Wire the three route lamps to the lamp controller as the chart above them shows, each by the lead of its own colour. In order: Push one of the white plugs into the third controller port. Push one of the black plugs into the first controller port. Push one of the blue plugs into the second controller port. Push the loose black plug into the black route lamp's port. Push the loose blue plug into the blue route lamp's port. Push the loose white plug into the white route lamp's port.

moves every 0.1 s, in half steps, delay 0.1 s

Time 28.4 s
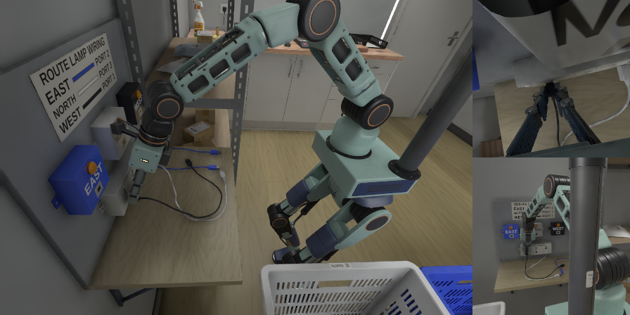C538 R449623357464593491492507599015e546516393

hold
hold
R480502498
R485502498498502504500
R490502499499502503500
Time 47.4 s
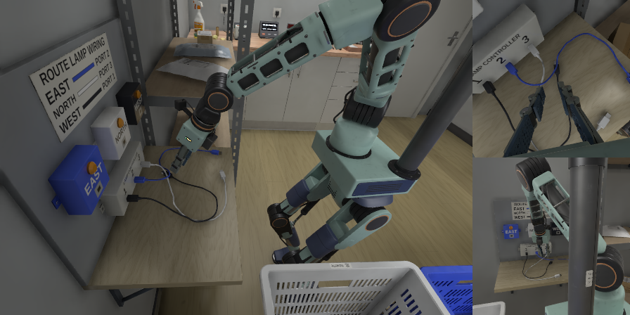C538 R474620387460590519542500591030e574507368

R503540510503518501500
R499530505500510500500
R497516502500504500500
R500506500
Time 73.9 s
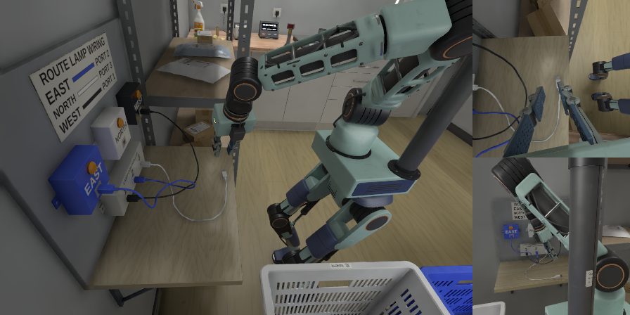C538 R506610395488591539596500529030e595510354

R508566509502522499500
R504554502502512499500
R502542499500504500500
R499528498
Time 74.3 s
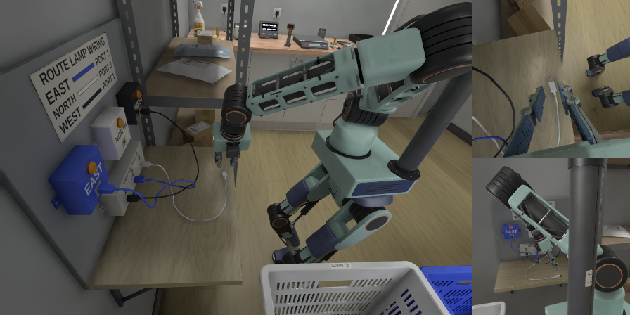C538 R508624397494591542599499515030e588518348

R500514500
R500506500
hold
hold
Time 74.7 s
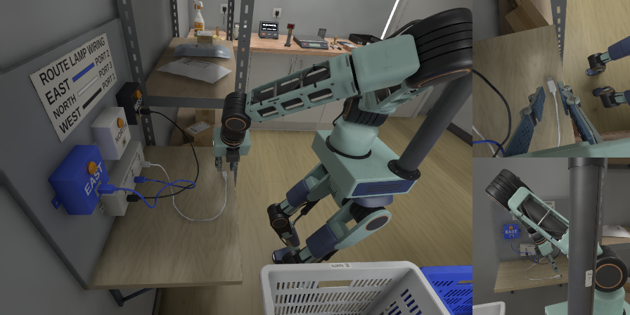C538 R508627397494591542599500515030e586520347

R500504500
R500510500
R499520503500498500500
R499528505500496500500
R500532507500496500500
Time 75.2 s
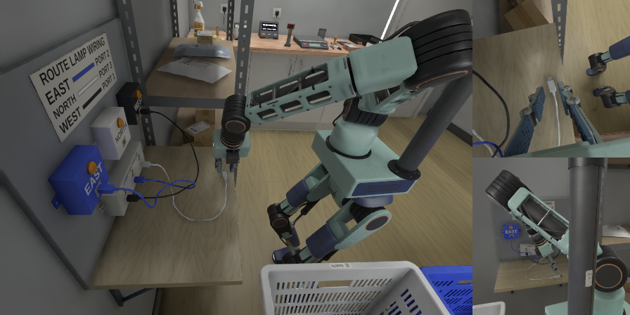C538 R508629398494591542599500516030e585521347

R500532507
R499526505
R500518504
R499510503e497508495
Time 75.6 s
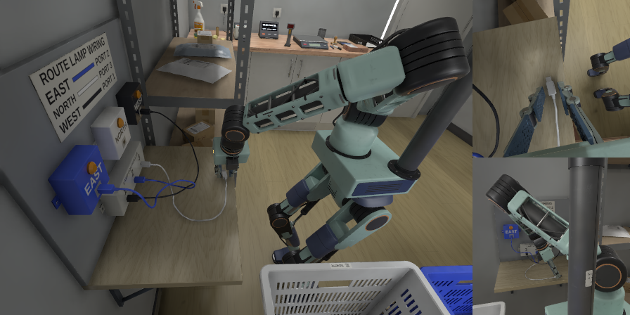C538 R507636399493591542598499518030e582523347

R500504500
hold
hold
R500502500500498500470
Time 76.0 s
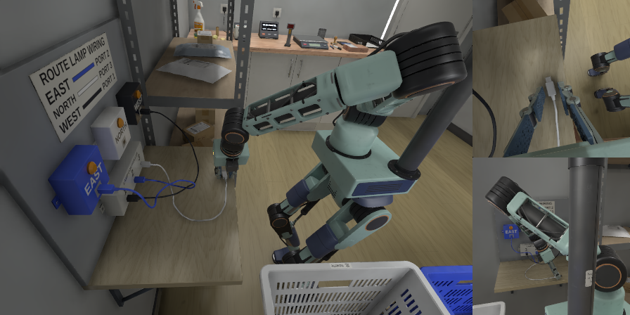C538 R507637399493591542598500517030e582524346

hold
hold
hold
hold
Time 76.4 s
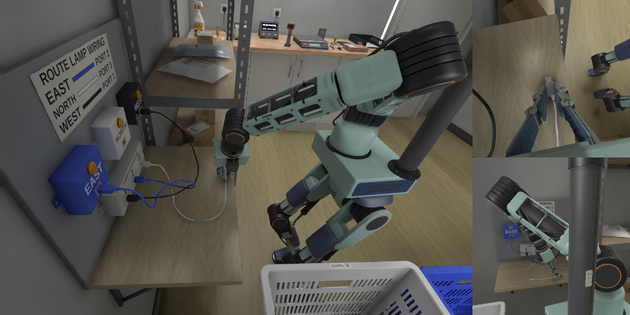C538 R507637399493591541598500518016e582524346

hold
hold
hold
R500494500
R501486497
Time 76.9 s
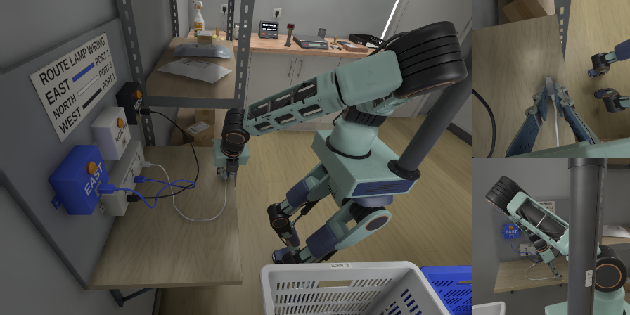C538 R508637399493591541598500518015e582524346

R499472494500496500500
R496456493500488500500
R491438489500478500500
R487424487500470500500
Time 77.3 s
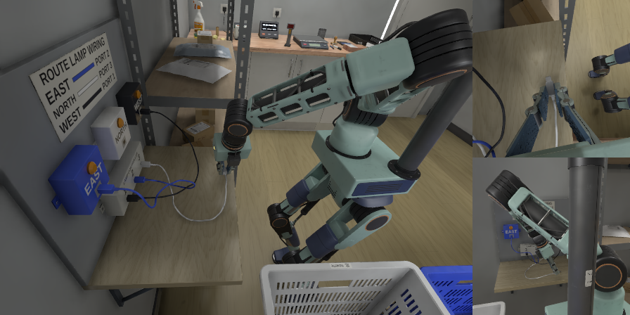C538 R507629398490591541597500525015e585520348

R485416479500462500500
R482412471500454500500
R483414461502450499500
R482418455502450499500
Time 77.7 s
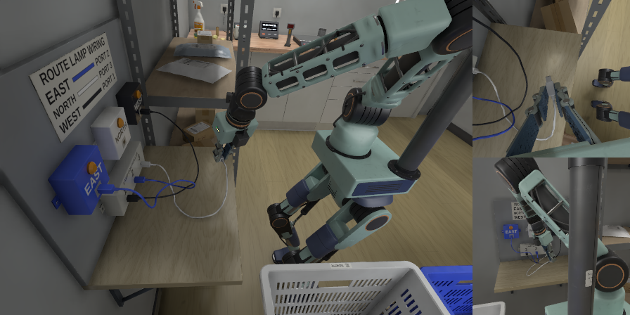C538 R503611392478591535585500553015e595508357

R475420450500450500500
R466428455500450500500
R451444462500452500500e491476543
R434456468500452500500
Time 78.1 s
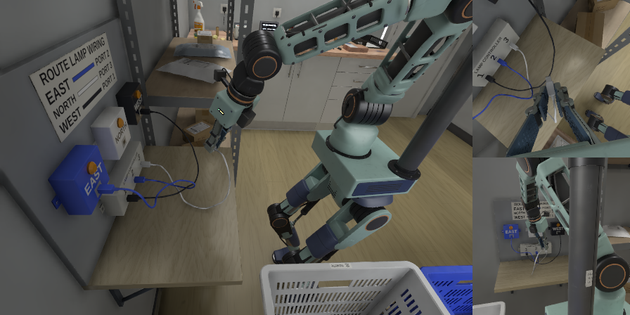C538 R497594382467591525558499581015e602498369

R417466475500450500500
R406474480498448501500
R404482483498450501500
R407488486498454501500
